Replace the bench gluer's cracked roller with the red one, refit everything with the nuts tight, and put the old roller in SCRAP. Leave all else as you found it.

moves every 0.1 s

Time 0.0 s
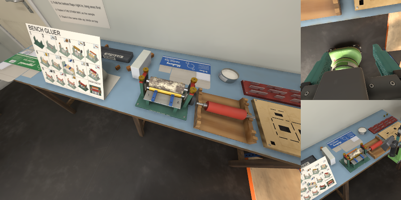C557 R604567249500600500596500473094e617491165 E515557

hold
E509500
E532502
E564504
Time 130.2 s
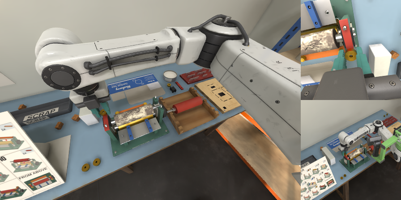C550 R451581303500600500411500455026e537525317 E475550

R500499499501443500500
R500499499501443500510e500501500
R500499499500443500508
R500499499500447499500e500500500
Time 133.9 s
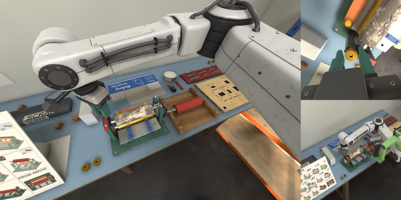C550 R451581303500600500585500448034e536516317 E475550

R501499500500511500500
R500500500500480500500
R500500500500456500500e499503500
R500500500500446500500
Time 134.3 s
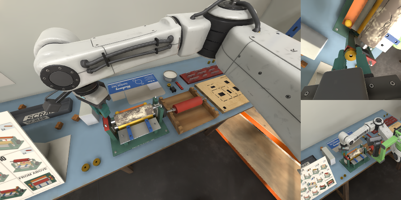C550 R451581303500600500594500466024e536517317 E475550

R500500500500443500500e499503500
R500500500501443500500
R500500500501443500500
R500500500500443500500e498503500
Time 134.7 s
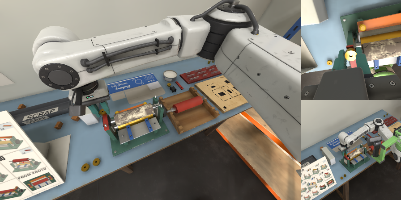C550 R451580303500600500589500546024e537519317 E475550

R500500500500443500500
R499500500500443500500
R499500500500443500500e498503500
R499500500500443500500
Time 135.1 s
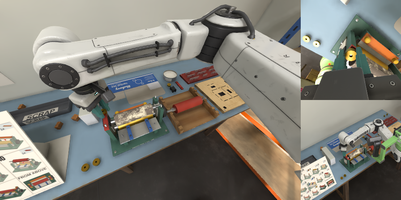C550 R452580303500600500525500597024e536520317 E475550

R499500499500443500500
R499500499500443500500e499503500
R499500499500443500500
R499500499500443500500e499503500
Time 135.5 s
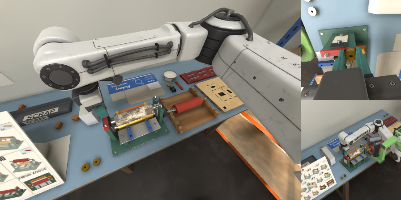C550 R452580303500600500445500584024e536522317 E475550

R499500499500443500500
R499500499500443500500e500501500
R499500498500443500500
R500500498500443500500
